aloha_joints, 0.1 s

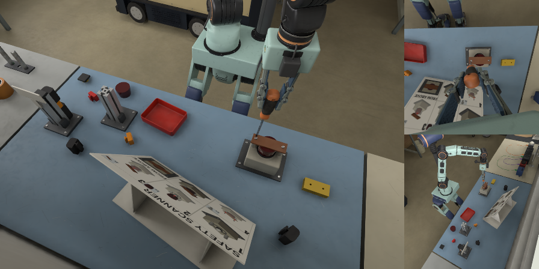R joints -31 10 4 96 -1 74 21, 394 248 1104, 1 0 -100, -25 97 -1, 32. Torso joints 324. Base. Camera 828 237 1573, -49 -20 -84, -37 93 0
[-0.544, 0.169, 0.065, 1.681, -0.018, 1.289, 0.359, 0.23, 0.324, 0.000, 0.000, 0.000]

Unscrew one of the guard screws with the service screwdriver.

[-0.636, 0.171, -0.045, 1.679, 0.004, 1.288, 0.799, 0.00, 0.324, 0.000, 0.000, 0.000]
